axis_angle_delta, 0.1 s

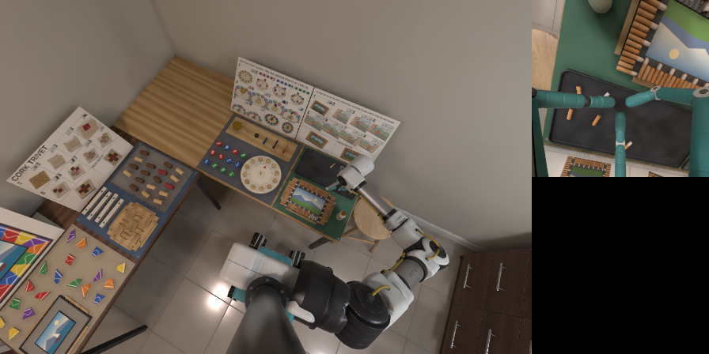R 522 -152 27, 1 7 -100, 24 97 7, 19, tips 0 -16 168, 14 7 167, -14 8 168. Camera 28 14 1178, 33 15 -93, 39 -92 0

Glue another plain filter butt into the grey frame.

position: 4.9 -2.4 -1.3; rotation: -0.74 0.14 -0.66 4.2; gripper: 1.9; thumb: 0.0 0.1 0.0; index: 0.0 0.0 0.0; middle: 0.0 0.0 0.0
